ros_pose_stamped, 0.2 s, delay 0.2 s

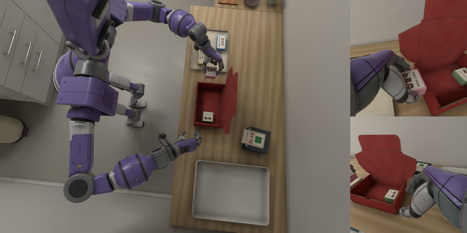R 488 -257 168, 7 59 -81, 100 0 9, 40, tips 15 19 125, 21 74 125, 4 74 126, -12 75 122. L 579 97 110, -1 -53 -85, -100 2 0, 51, tips 15 -13 124, 24 -79 125, 6 -80 125, -10 -42 56. Base. Camera 428 -364 1058, -2 20 -98, 100 10 0
right_pose: {position: {x: 0.4879, y: -0.2572, z: 0.1685}, orientation: {x: -0.661, y: -0.682, z: -0.247, w: 0.189}}
right_gripper: {position: 0.0403}
right_thumb: {thumb_x: 0.0151, thumb_y: 0.0189, thumb_z: 0.1247}
right_index: {index_x: 0.0209, index_y: 0.0741, index_z: 0.1251}
right_middle: {middle_x: 0.0041, middle_y: 0.0743, middle_z: 0.1255}
right_ring: {ring_x: -0.0124, ring_y: 0.0748, ring_z: 0.1218}
left_pose: {position: {x: 0.5787, y: 0.0967, z: 0.1099}, orientation: {x: 0.672, y: -0.687, z: 0.192, w: 0.198}}
left_gripper: {position: 0.0513}
left_thumb: {thumb_x: 0.0148, thumb_y: -0.0132, thumb_z: 0.1245}
left_index: {index_x: 0.0238, index_y: -0.0794, index_z: 0.1252}
left_middle: {middle_x: 0.0063, middle_y: -0.0797, middle_z: 0.1249}
left_ring: {ring_x: -0.0100, ring_y: -0.0422, ring_z: 0.0560}
base: {forward: 0.0000, left: 0.0000, turn_left: 0.000}

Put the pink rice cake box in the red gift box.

right_pose: {position: {x: 0.4880, y: -0.2573, z: 0.1684}, orientation: {x: -0.662, y: -0.682, z: -0.248, w: 0.189}}
right_gripper: {position: 0.0406}
right_thumb: {thumb_x: 0.0150, thumb_y: 0.0191, thumb_z: 0.1249}
right_index: {index_x: 0.0209, index_y: 0.0747, index_z: 0.1256}
right_middle: {middle_x: 0.0041, middle_y: 0.0745, middle_z: 0.1256}
right_ring: {ring_x: -0.0124, ring_y: 0.0753, ring_z: 0.1217}
left_pose: {position: {x: 0.5806, y: -0.0068, z: 0.1104}, orientation: {x: 0.679, y: -0.680, z: 0.195, w: 0.196}}
left_gripper: {position: 0.0364}
left_thumb: {thumb_x: 0.0159, thumb_y: -0.0246, thumb_z: 0.1233}
left_index: {index_x: 0.0227, index_y: -0.0737, index_z: 0.1244}
left_middle: {middle_x: 0.0061, middle_y: -0.0741, middle_z: 0.1239}
left_ring: {ring_x: -0.0100, ring_y: -0.0423, ring_z: 0.0558}
